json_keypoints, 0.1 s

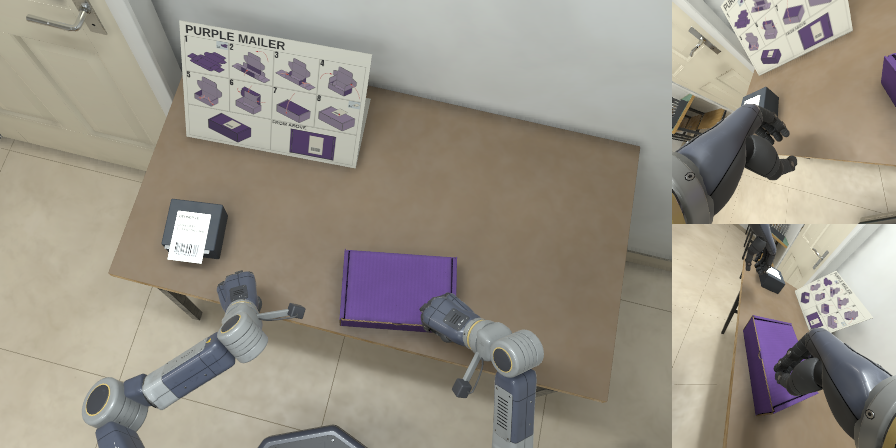R 377 -326 936, 11 9 -99, 76 63 14, 0, tips 14 39 123, 21 48 125, 4 49 125, -13 51 122, -28 53 110. L 501 21 898, -1 -1 -100, -100 -10 1, 33, tips 15 -23 124, 21 -71 125, 4 -71 126, -12 -71 121, -28 -73 109. Base. Camera 178 -110 2279, 31 -5 -95, -17 -99 -1
{"right": {"points": [364.5, -336.8, 1055.0, 369.6, -332.0, 934.8, 384.8, -319.4, 937.6], "thumb": [14.1, 38.6, 123.5], "index": [21.5, 47.9, 124.8], "middle": [4.0, 49.1, 124.6], "ring": [-12.7, 50.8, 121.9], "little": [-27.6, 53.1, 109.5]}, "left": {"points": [502.4, 21.5, 1018.0, 475.1, 17.9, 898.2, 527.6, 23.1, 897.7], "thumb": [14.8, -23.1, 124.1], "index": [20.8, -70.5, 125.0], "middle": [4.0, -71.2, 125.8], "ring": [-12.3, -71.2, 121.1], "little": [-27.6, -73.5, 109.1]}, "base": [0.0, 0.0, 0.000]}

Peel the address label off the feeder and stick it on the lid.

{"right": {"points": [364.3, -336.3, 1055.3, 369.2, -331.6, 935.0, 384.8, -318.6, 937.9], "thumb": [14.9, 42.2, 122.3], "index": [22.0, 49.4, 124.9], "middle": [4.1, 49.2, 123.9], "little": [-27.9, 52.7, 108.7]}, "left": {"points": [499.1, 38.1, 1006.2, 491.0, 34.6, 883.7, 543.0, 39.3, 891.5], "thumb": [14.8, -22.8, 124.1], "index": [20.8, -70.4, 124.8], "middle": [4.0, -71.0, 125.1], "ring": [-12.3, -71.0, 121.1], "little": [-27.5, -73.3, 109.1]}}
